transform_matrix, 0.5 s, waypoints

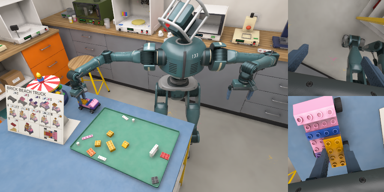R 218 -674 70, 0 0 -100, 94 -34 0, 30. L 248 330 146, 1 0 -100, 0 -100 0, 110. Base. Camera 1116 -137 906, -75 -9 -66, -8 100 -5
right matrix: 0.337 0.941 -0.001 0.218 0.941 -0.337 0.003 -0.674 0.002 -0.002 -1.000 0.070; gripper: 0.030
left matrix: 1.000 0.000 0.005 0.248 0.000 -1.000 0.003 0.330 0.005 -0.003 -1.000 0.146; gripper: 0.110
base: 0.000 0.000 0.000

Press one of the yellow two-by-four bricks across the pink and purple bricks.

right matrix: 0.339 0.941 -0.002 0.217 0.941 -0.339 0.009 -0.676 0.008 -0.005 -1.000 0.069; gripper: 0.045
left matrix: 1.000 0.001 0.000 0.249 0.001 -1.000 -0.001 0.328 0.000 0.001 -1.000 0.148
base: 0.000 0.000 -0.001
